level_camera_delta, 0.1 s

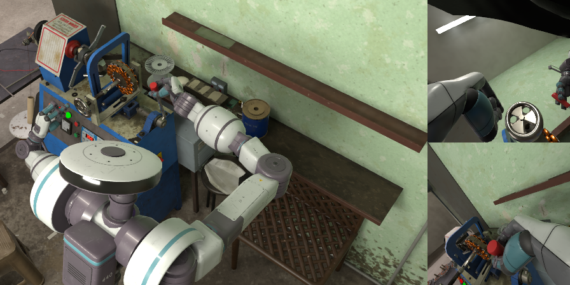R -248 1420 1469, -81 49 31, 37 2 93, 20, tips 22 40 152, 30 75 153, 6 85 155. L -619 1478 1435, 71 -19 68, 1 97 26, 0, tips 30 -54 100, 26 -60 154, 8 -54 93. Camera 1699, 0 77 64, 100 0 0

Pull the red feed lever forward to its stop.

R488502480504494497485t502512496i500496499m500488496 L511504506500500500500t500499500i500501500m500500500
